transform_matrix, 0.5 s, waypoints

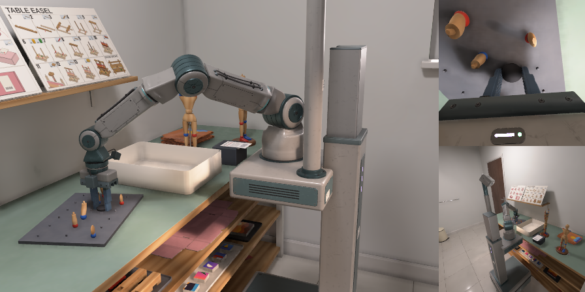R 526 409 24, -1 0 -100, -100 -4 1, 35. Base. Camera -362 1367 564, 42 -86 -27, -90 -43 -3
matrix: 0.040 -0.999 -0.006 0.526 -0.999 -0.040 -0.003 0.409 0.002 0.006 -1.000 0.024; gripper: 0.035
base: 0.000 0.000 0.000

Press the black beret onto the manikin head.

matrix: 0.040 -0.999 -0.005 0.520 -0.999 -0.040 -0.002 0.382 0.002 0.005 -1.000 0.069; gripper: 0.001
